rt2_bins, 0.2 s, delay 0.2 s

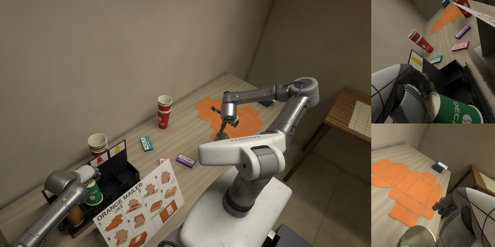R 379 -599 281, 9 0 -100, -2 -100 0, 104, tips 9 -10 133, 25 112 135, 7 112 136, -11 113 131. L 609 130 236, 19 1 -98, -29 96 -5, 49, tips 13 -18 134, 26 -83 135, 7 -83 135, -11 -45 62. Base. Camera 22 317 1164, 42 -60 -69, -74 -66 12

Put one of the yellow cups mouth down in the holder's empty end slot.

0 128 128 112 126 128 128 0 128 128 128 128 128 128 128 128 128 128 128 128 139 127 119 128 123 128 171 128 128 128 128 128 128 128 128 128 128 128 128 128 128 128
